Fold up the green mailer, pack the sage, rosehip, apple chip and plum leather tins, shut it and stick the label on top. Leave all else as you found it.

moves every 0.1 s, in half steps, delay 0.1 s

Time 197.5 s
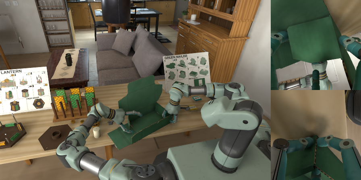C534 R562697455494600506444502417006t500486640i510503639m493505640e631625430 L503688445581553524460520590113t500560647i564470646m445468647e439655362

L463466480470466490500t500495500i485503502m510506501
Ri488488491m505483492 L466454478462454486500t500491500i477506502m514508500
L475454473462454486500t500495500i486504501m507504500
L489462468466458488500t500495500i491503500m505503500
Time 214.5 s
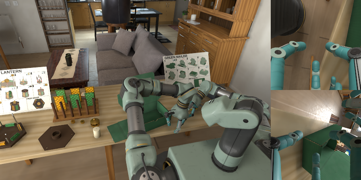C534 R578682453430559459433427510061t500461646i534519647m467520646e661644420 L561676421488599499417491554047t500531647i527484647m473484647e501604403

hold
hold
hold
R498496494 L499496498
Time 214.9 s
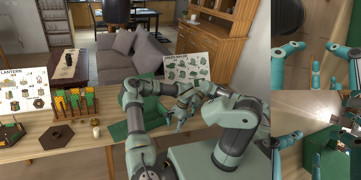C534 R579682454430559459432427511061t500461646i534519647m467520646e661644420 L561676421488599499416491554047t500531647i527484647m473484647e501604403

R498494494
R498494494
L500498497
hold
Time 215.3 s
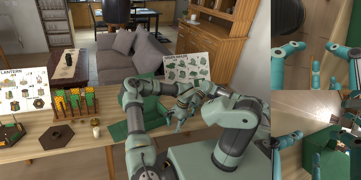C534 R579682453430559459432427511061t500461646i534519647m467520646e661644420 L561676421489599499416491554047t500531647i527484647m473484647e501604403

hold
hold
B502498502
B508491509
B518480520
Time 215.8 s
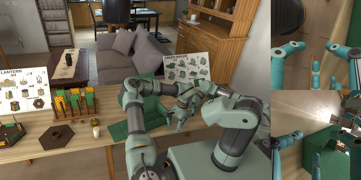C534 R578681453430559459432427511061t500461646i534519647m467520646e661644421 L561676421489599499416491554047t500531647i527484647m473484647e501604403

B529469531
B538461539
B543456544
B544455546
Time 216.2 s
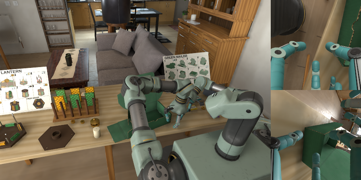C534 R576681466434559453432427505062t500461646i534519647m467520646e661644440 L561676432489599498412491547047t500531647i527484647m473484647e503604410

B542457544
B537462539
B529469531
B519479521
